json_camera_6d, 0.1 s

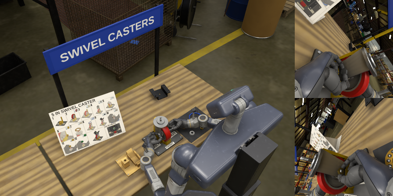R 137 202 1747, -78 46 -43, -59 -29 75, 9, tips 15 28 124, 15 62 126, 6 43 74, -10 40 66, -21 39 60. L 79 235 1715, 78 -46 43, 60 34 -72, 7, tips 18 -31 107, 19 -61 108, 6 -45 63, -10 -43 56, -22 -42 51. Base. Camera 1472, -1 -70 -72
{"right": {"position": [0.137, 0.202, 1.747], "rotation": [-0.220, -0.838, -0.500, -0.592, -0.292, 0.751], "gripper": 0.009, "thumb": [0.015, 0.028, 0.124], "index": [0.015, 0.062, 0.126], "middle": [0.006, 0.043, 0.074], "ring": [-0.010, 0.040, 0.066], "little": [-0.021, 0.039, 0.060]}, "left": {"position": [0.079, 0.235, 1.715], "rotation": [-0.181, -0.821, -0.542, 0.604, 0.343, -0.720], "gripper": 0.007, "thumb": [0.018, -0.031, 0.107], "index": [0.019, -0.061, 0.108], "middle": [0.006, -0.045, 0.063], "ring": [-0.010, -0.043, 0.056], "little": [-0.022, -0.042, 0.051]}, "base": [0.000, 0.000, 0.000]}

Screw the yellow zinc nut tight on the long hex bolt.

{"right": {"position": [0.136, 0.201, 1.746], "rotation": [-0.396, -0.888, -0.233, -0.493, -0.008, 0.870], "gripper": 0.000, "thumb": [0.015, 0.035, 0.123], "index": [0.016, 0.058, 0.124], "middle": [0.006, 0.043, 0.073], "ring": [-0.010, 0.040, 0.066], "little": [-0.021, 0.039, 0.059]}, "left": {"position": [0.080, 0.235, 1.716], "rotation": [-0.180, -0.821, -0.542, 0.603, 0.343, -0.720], "gripper": 0.000, "thumb": [0.018, -0.036, 0.104], "index": [0.019, -0.054, 0.104], "middle": [0.006, -0.045, 0.063], "ring": [-0.011, -0.042, 0.057], "little": [-0.022, -0.042, 0.051]}, "base": [0.000, 0.000, 0.000]}
